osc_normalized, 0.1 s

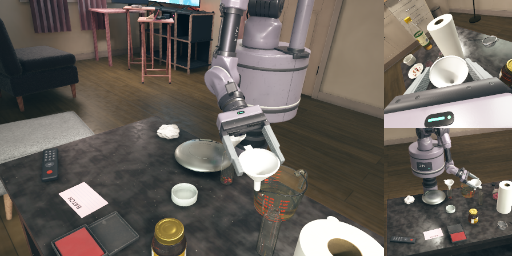R 378 488 249, 7 85 -51, 97 -18 -17, 90. Camera 766 898 603, -41 -80 -45, -90 43 5

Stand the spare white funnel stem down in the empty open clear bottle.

[-0.045, 0.086, 0.010, 0.013, -0.076, -0.024, -0.60]
